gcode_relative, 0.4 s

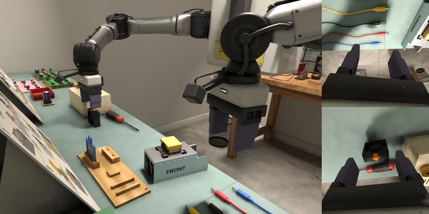R 538 -286 95, 0 0 -100, 1 -100 0, 76. L 486 283 181, -1 0 -100, -23 -97 0, 60. Camera 826 508 368, -58 -74 -34, -80 60 3

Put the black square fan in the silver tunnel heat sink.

T1 G91 G1 X-0.5 Y0.1 Z-27.8
